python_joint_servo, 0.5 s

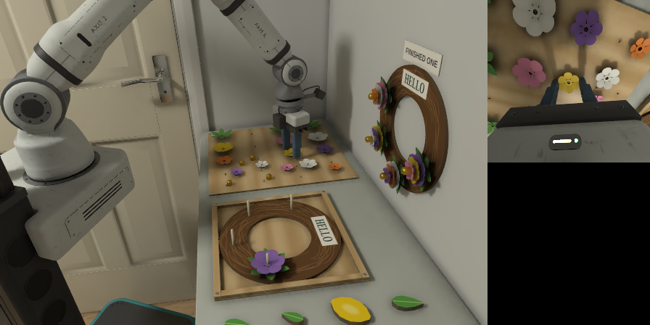R joints 53 47 97 0 36 -9, 401 -454 19, 0 -1 -100, -70 -71 0, 40. Torso joints 526. Base. Camera -473 -663 499, 81 33 -50, 33 -94 -8
arm.servo_j([0.926, 0.815, 1.693, -0.001, 0.627, -0.150])
arm.gripper.move(0.040)
torso.move(0.526)
base.move(0.000, 0.000, 0.000)

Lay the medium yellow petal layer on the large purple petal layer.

arm.servo_j([0.927, 0.783, 1.700, -0.002, 0.651, -0.151])
arm.gripper.move(0.039)
